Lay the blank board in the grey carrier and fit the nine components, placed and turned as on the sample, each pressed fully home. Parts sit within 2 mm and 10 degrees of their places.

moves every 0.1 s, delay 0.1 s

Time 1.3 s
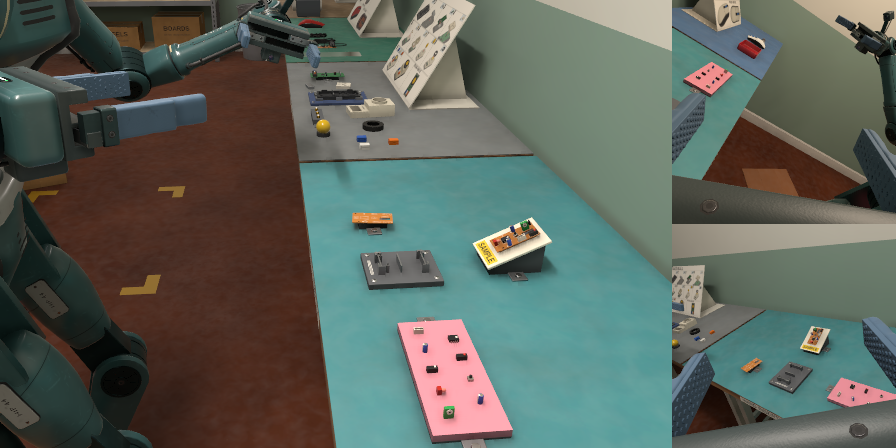C527 R462534376572508569570495428110e370577362 L476554511518508402407469481110e396574553

hold
B500498500
B501492500
B503484500
B504477500
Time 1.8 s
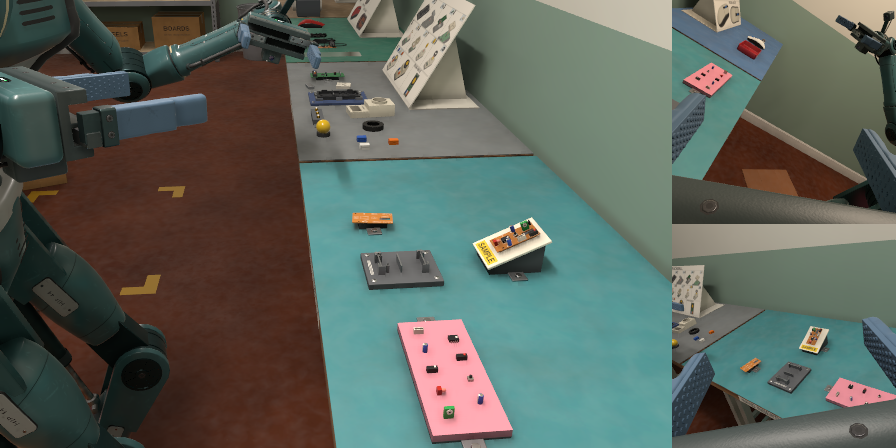C527 R463534373572508569570495428110e372577359 L477554508518507402407469481110e397574550

B505472500
B506469500
B506469499
B505472499
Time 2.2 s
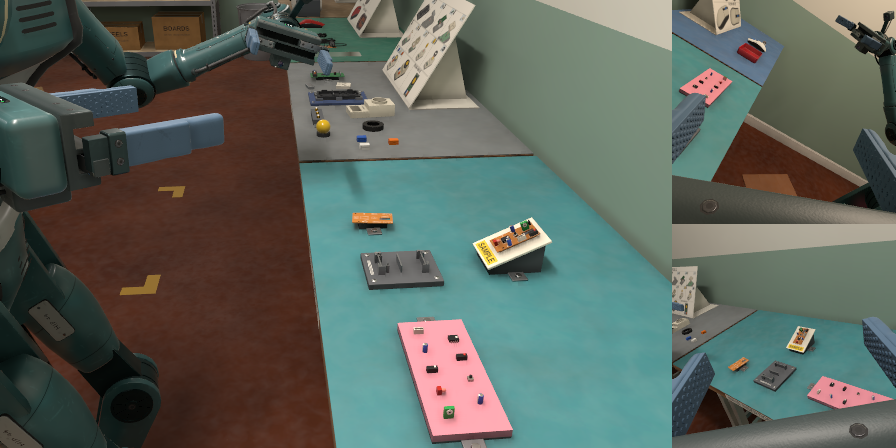C527 R469534360572508569569495428110e377577347 L483554495518508402407469481110e403574537

B504477500
B503483500
B501490500
hold
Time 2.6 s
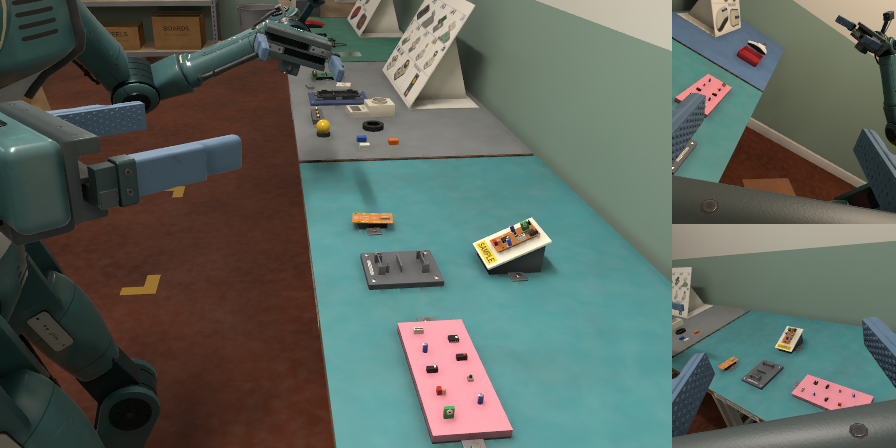C527 R472534353572508569569496428110e380577340 L486554488517508402407469481110e406574531

hold
hold
hold
hold
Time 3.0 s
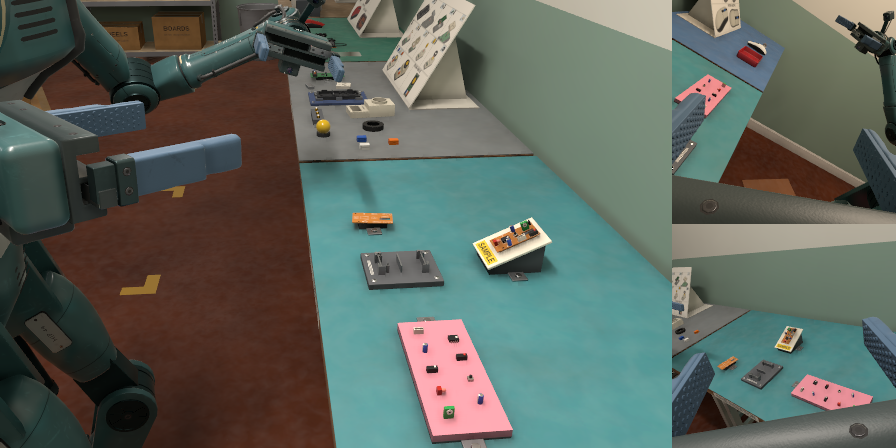C527 R472534353572508569569495428110e380577339 L486554488518508402407469481110e406574530

hold
hold
R500500500483498484500 L502502500502497501465
R500500500467497468500 L504504499504494503500
R500500500462496463500 L506507499505493504500
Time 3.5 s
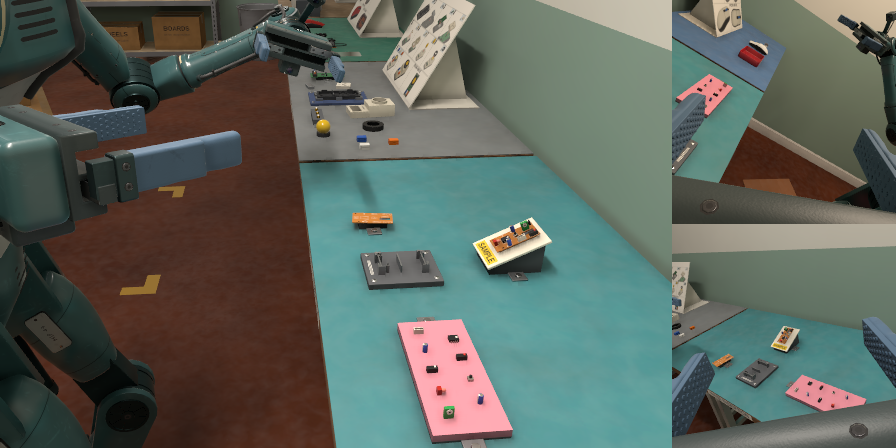C527 R472534353572508569568471432110e384580341 L486555488520510403408468477102e405574531

R500500500461496463500 L507508499506493503500
R500500500460496462500 L508510499506492503500
R500500500460497462500 L509511498506491504500
R500500500461496463500 L510513498507491504500
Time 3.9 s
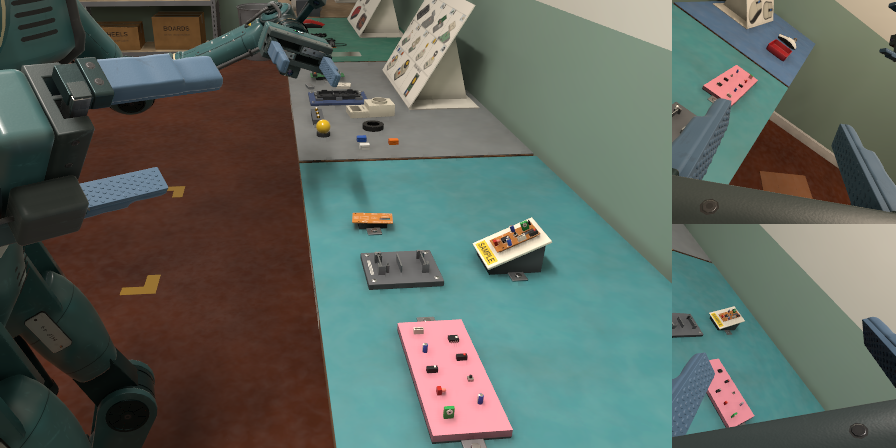C527 R472534353572507569535410473110e393585346 L490559487531520407413466464075e402574532

R500500500461496463500e523508510 L512514498507492504500
R500500500461496463500 L513515497507491504500
R500500500461496463500 L514516497507490504500
R500500500461496462500 L513517497507490504500
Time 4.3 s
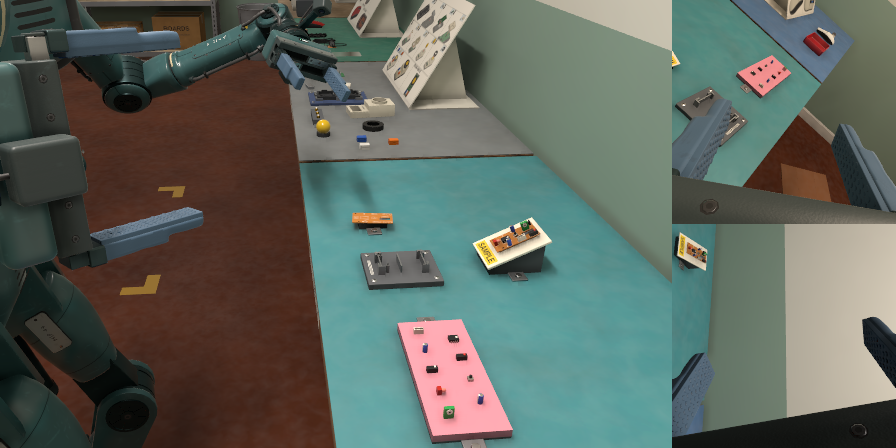C527 R472534353572507569487404524110e400587350 L494564486540530413420465451075e402573532

R500500500461496462500e512503505 L513516497508490504500
R500500500460497463500e505501501 L513517498508490504500
R500500500460497463500e499499499 L513517498507490505500
R500500500461496463500e500499500 L513516497507490505500
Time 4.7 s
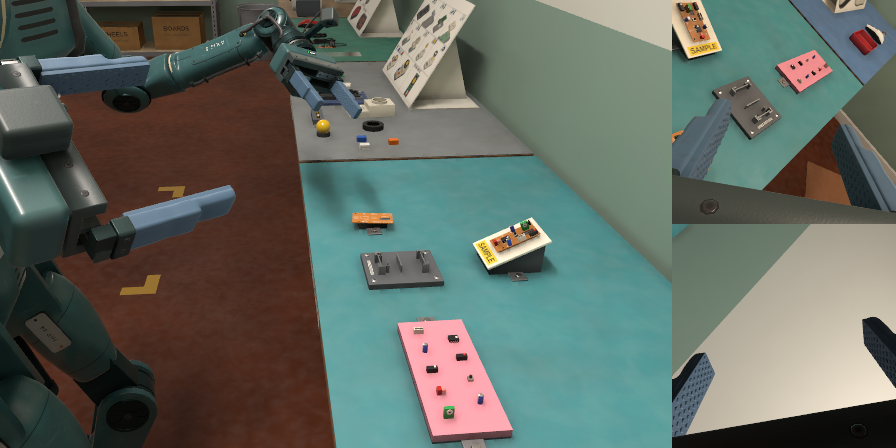C527 R472534353572508569437465570110e405589352 L501573485551544426433467434075e403573532

R500500500461496463500e498500499 L513517498508490504500
R500500500461496462500e500500499 L512518498508490504500
R500500500461496462500e504501501 L511517499508490505500
R500500500461496462500e501500500 L511517499508490505500
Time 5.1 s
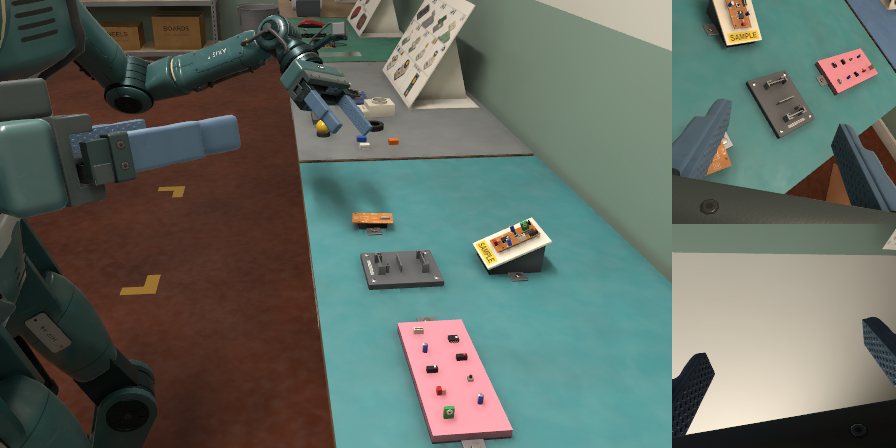C527 R472534353572508569433535566110e405589352 L506579484557554438444471422075e405574531

R500500500461497463500e500500500 L511518499508490504500
R500500500461497463500e498499499 L510519499508490504500
R501501500462496465500 L509519499507490505500
R503504502472496478500e498498495 L509519499507490505500
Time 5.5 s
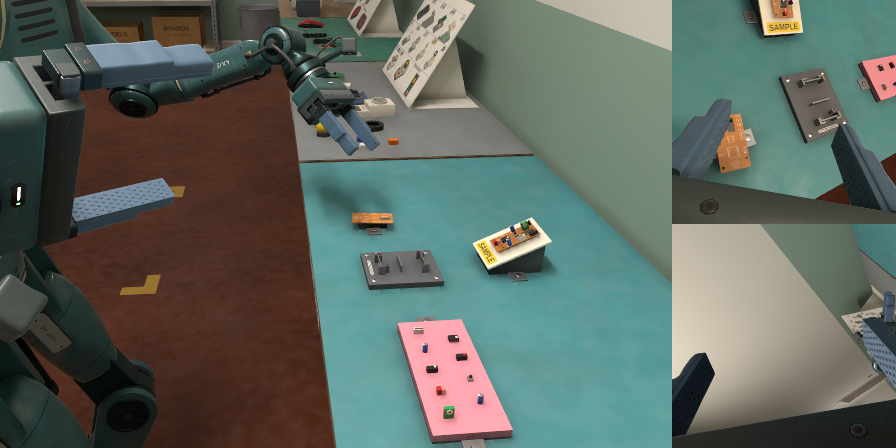C527 R472534353572508569475596515110e406589352 L511589484561566457461478411075e409575527

R506508505483497492500e488495488 L509518500508490504500
R509513508487497499500e490495489 L507518500507491504500
R513517510486497500500 L505517500507491504500
R518520513485498500500 L505515501507491504500
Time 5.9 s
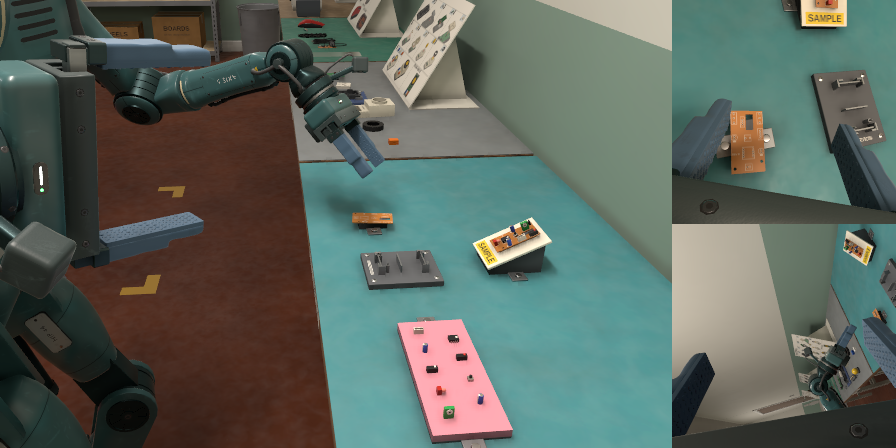C527 R475538356569518570489598486110e404587348 L514597484562574473475486404075e413576521

R520523515485498501500 L504513501506492504500
R521524515485497501500 L503511501506492504500
R521525515484496500500 L502510501506492503500
R521525515483497500500 L501507501505493503500
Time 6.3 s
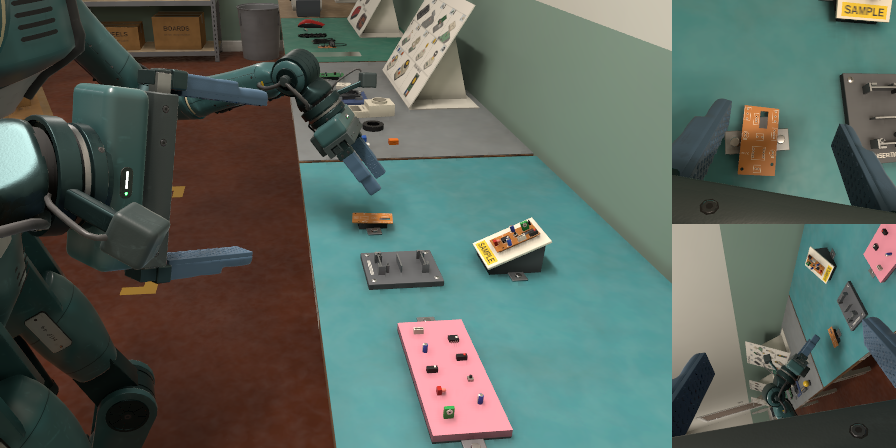C527 R484548362566534567490592463110e406587347 L516602484559580489489494401075e416577517

R521525515483497500500 L501505501505494503500e508498496
R521524514482497500500 L501503501503496502500e506497499
R522524514482497500500
R522524514482496500500e513496492
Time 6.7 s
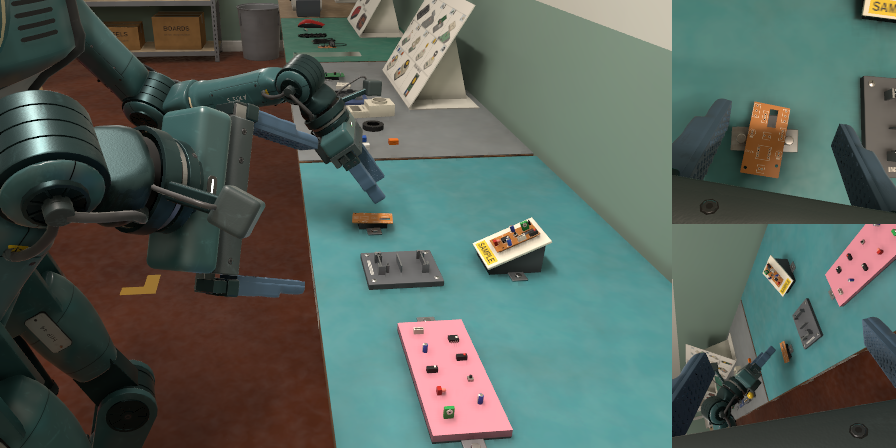C527 R493559369562551559493579439110e409585343 L516604485557582498496500400075e418577516

R521525514482496500500e515496493
R522525513482497500500e516496492
R522524513482497500500e519495492
R522524513482497500500e520495494
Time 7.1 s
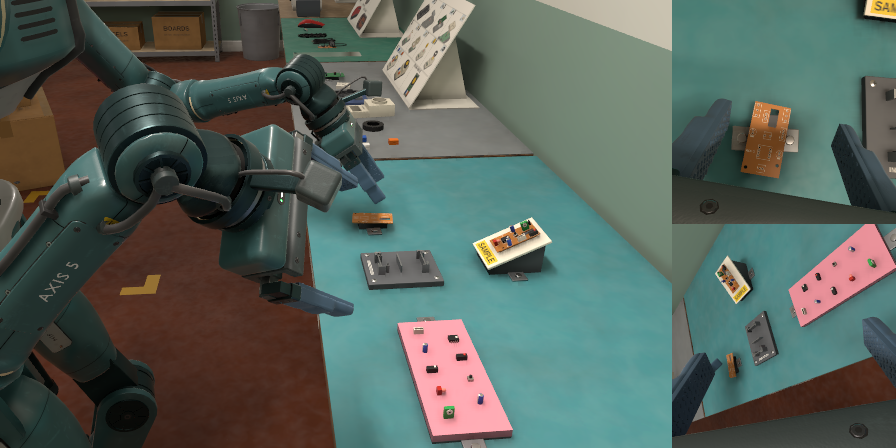C527 R503571375559566546497559419110e417584340 L516604485557582498496500400075e418577516

R522523513483497500500e521495497
R522523513483497500500e523495499
R522523513483497500500e523496502
R521523513484497500500e523497505
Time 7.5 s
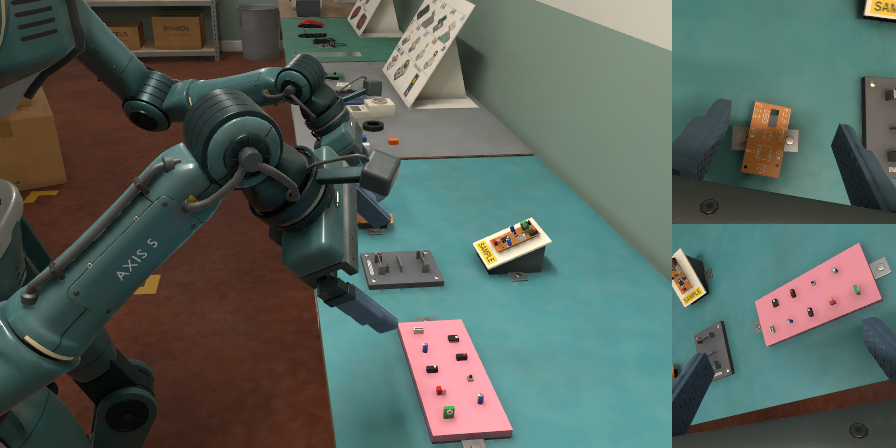C527 R513581381557576530502536407110e427581340 L516604485557582498496500400075e418576516

R521522513485497500500e523497507
R519519511486497500500e521497508
R515516509487497500500
R511512506487497500500
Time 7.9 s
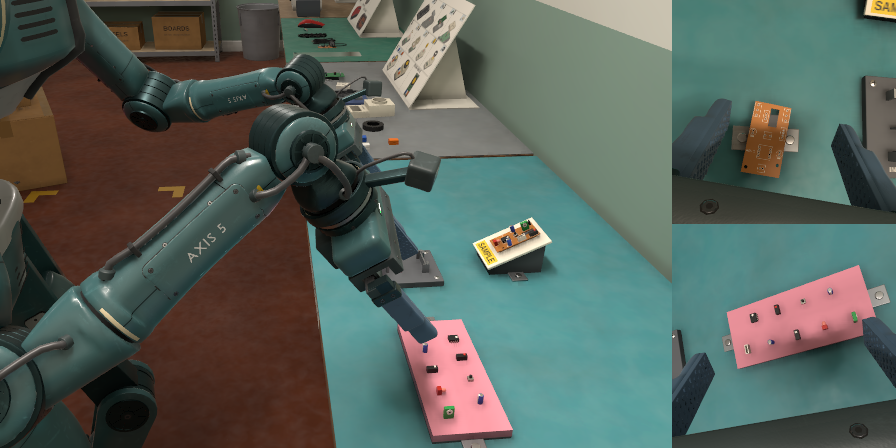C527 R521590387556582515507513401110e436580343 L516604485557582498496500400075e418577516

R508508504488498500500
R504504501493499500500
R501501500
hold
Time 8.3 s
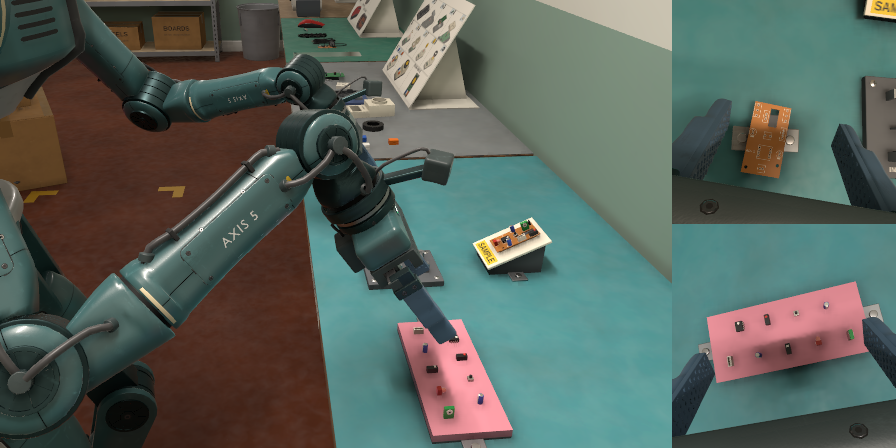C527 R524593388556583505510499400110e440579344 L516604485557582498496500400075e418577516

hold
L500509502500500500477e499498506
L499518504e497497510
L499523504e496499507
